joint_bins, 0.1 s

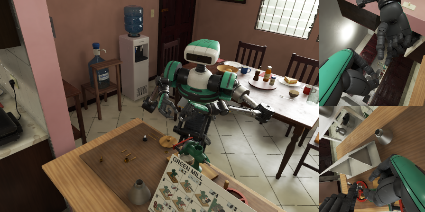R joints 58 12 -23 112 39 -94 125, 555 8 355, 31 92 -24, 67 -39 -63, 9, tips 15 30 124, 15 64 126, 6 44 75, -9 40 66, -21 39 60. L joints 78 58 -59 110 102 -21 -42, 574 63 357, 67 -47 -57, -8 72 -69, 0, tips 16 -38 124, 16 -57 126, 6 -45 63, -10 -43 56, -22 -41 51. Torso joints 251. Base. Camera 1519 349 1026, -78 -35 -52, -43 90 4

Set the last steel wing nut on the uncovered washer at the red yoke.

132 130 122 124 131 133 131 24 128 128 128 128 128 128 128 128 128 128 128 128 128 128 128 128 128 128 128 127 128 129 0 128 128 128 128 128 128 128 128 128 128 128 128 128 128 128 128 128 128 128
